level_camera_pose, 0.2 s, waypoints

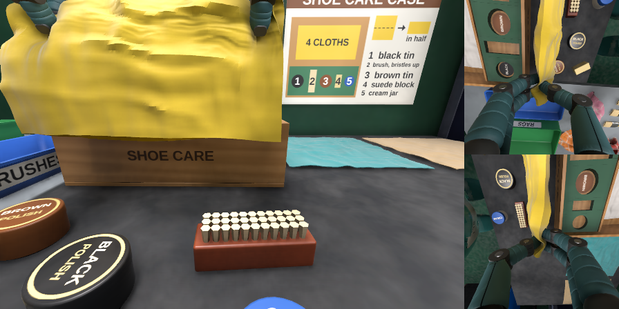R 24 -62 194, 0 100 -1, 0 1 100, 0, tips 0 -7 141, 12 3 144, -12 4 145. L -165 -65 198, 0 100 0, 1 0 -100, 0, tips 0 4 140, 12 -6 145, -12 -7 145. Base. Head 0 17. Camera 124, 0 30 96, 100 0 0
R506484298500600499500501600000t500500500i500500500m500500500 L459484300500600500501500400000t500500500i500500500m500500500 B500500500 E500500

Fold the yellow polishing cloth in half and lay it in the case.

Rt500521488i500481490m500479489 L459484299500600500502500400000t500482489i500521489m500518490 B503512501 E501499
